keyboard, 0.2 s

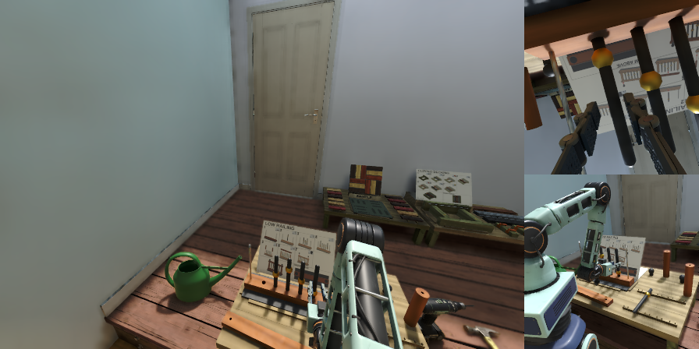R 234 711 532, 20 26 94, -98 -1 21, 36. Base. Camera 1066, 0 34 94, 100 0 0

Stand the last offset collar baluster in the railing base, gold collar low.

> d17 f1 s28 k6 q1 j2
